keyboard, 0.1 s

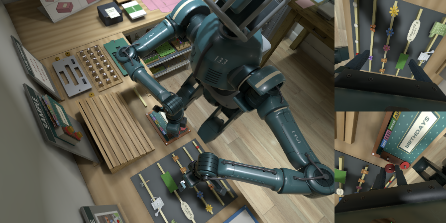R 121 863 386, 20 98 -6, 27 0 96, 26. L 175 825 170, 0 100 0, -84 0 -54, 110. Base. Camera 936, 8 87 49, 100 -9 0

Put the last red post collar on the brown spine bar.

R> a3 f1 w1 x4
